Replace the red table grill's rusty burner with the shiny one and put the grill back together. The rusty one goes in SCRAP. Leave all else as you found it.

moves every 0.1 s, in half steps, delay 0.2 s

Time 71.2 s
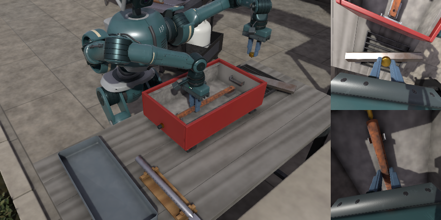C539 R529685479502600501438500579021e463603452 L597654539500600500430500571024e586614612

R500488500
R500472500
R500454500
R500432500500500500500
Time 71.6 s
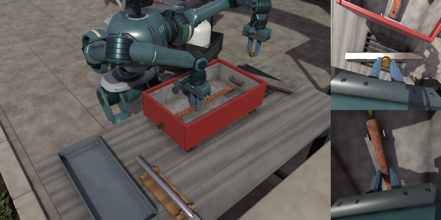C539 R529683479502600501438500579021e463602453 L597654539500600500430500571024e586614612

R498416499499500502500
R498410499e484460518
R493412496499504502500
R471430479499514502500
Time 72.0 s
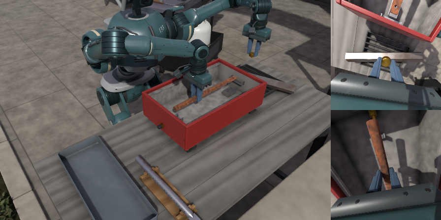C539 R529668479501600501438500579021e459595455 L597654539500600500430500571024e586614612

R449452460499526502500
R435476447499534504500
R429492443499536504500
R428500441499538504500
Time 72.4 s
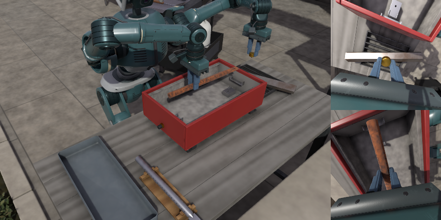C539 R522655473500600500450500586021e448590454 L597654539500600500430500571024e586614612

R428498441499538504500e428496489
R426498440499538504500e427496493
R427498443499538504500
R428500441499538504500
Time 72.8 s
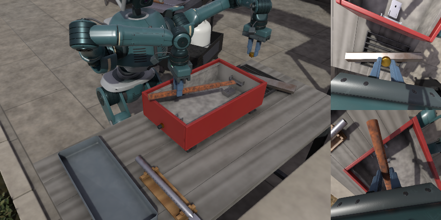C539 R506654460497600500476500597021e432590451 L597654539500600500430500571024e586614612

R428498441499536504500
R426498440499536504500
R427498443501538502500
R427500443501538502500
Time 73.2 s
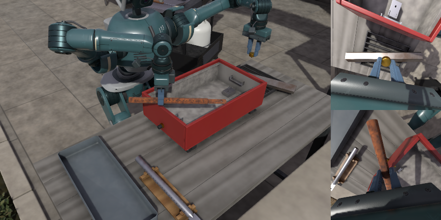C539 R490654447494600500505500600021e417593449 L597654539500600500430500571024e586614612

R428498441501538504500e440532497
R427498443501536504500
R427498443501536502500
R427498443499538502500
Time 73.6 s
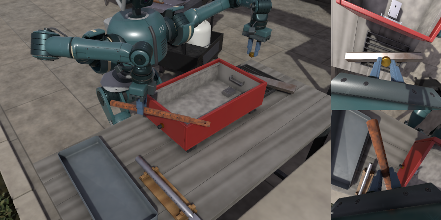C539 R474654435492600503533499594021e404600448 L597654539500600500430500571024e586614612

R429498443501538504500
R429498443501536504500
R429500443501536502500
R431500444501536502500
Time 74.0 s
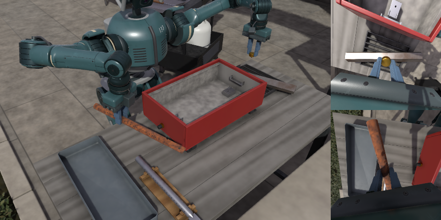C539 R458654422491599507558499581021e394606449 L597654539500600500430500571024e586614612

R435498447501534502500
R449498460501528502500
R466498473500518500500
R481498486500508500500
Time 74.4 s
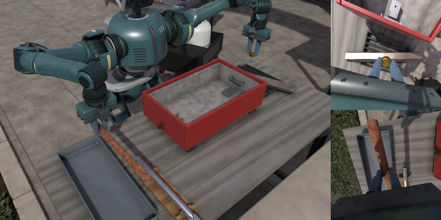C539 R444654411492599511577499563021e389610450 L597654539500600500430500571024e586614612

hold
hold
R502500501498500501500
hold
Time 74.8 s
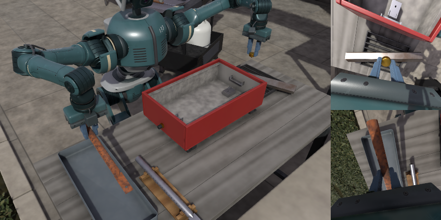C539 R440654408492599512581499559021e389611450 L597654539500600500430500571024e586614612

hold
R502516499499500498500
R502540499495500494500e487530496
R502568499492500493500e478546497
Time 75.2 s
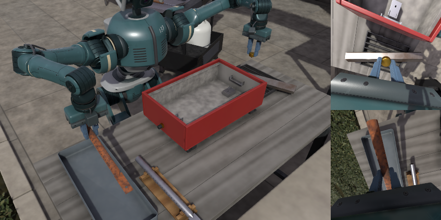C539 R441655408492599511581500558021e388611450 L597654539500600500430500571024e586614612

R503584497490500493500e475550501
R505594497490500493500e477552501
R503596497490500493500e475552505
R501590496492500493500
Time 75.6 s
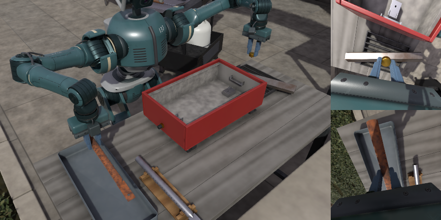C539 R441668408496600506581500558021e385619450 L597654539500600500430500571024e586614612

R501584498495500496500
R502572501
R502556501
R500538500
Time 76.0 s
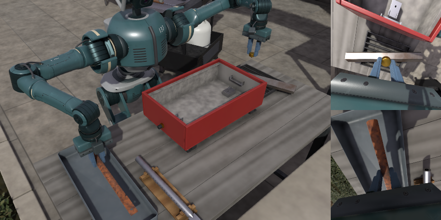C539 R442690407500600500581500559021e381628450 L597654539500600500430500571024e586614612

R500524500
R500510500
hold
hold
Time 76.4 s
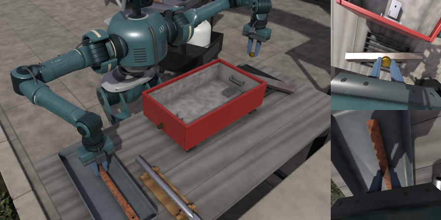C539 R442698407500600500581500559021e382629450 L597654539500600500430500571024e586614612

R500500500500500500521
hold
hold
hold
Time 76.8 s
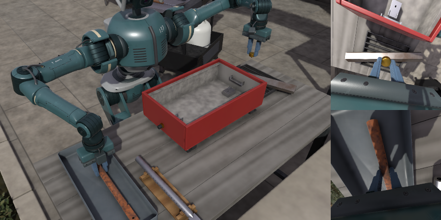C539 R442698407500600500581500559031e382629450 L597654539500600500430500571024e586614612

hold
hold
R500490500
R500472500
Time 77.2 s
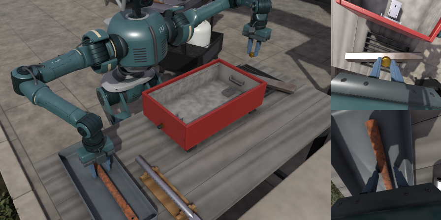C539 R442698407500600500581500559042e382629450 L597654539500600500430500571024e586614612

R500454500
R499440502
R509430498
R525430495502500501500
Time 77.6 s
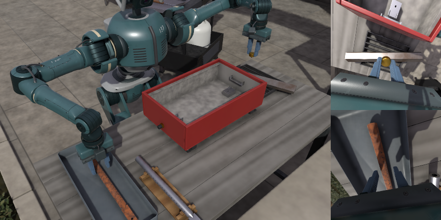C539 R442691407500600500581500559042e381628450 L597654539500600500430500571024e586614612

R549446490505500504500
R574466485507498504500
R587484480507498506500
R592492480507498506500
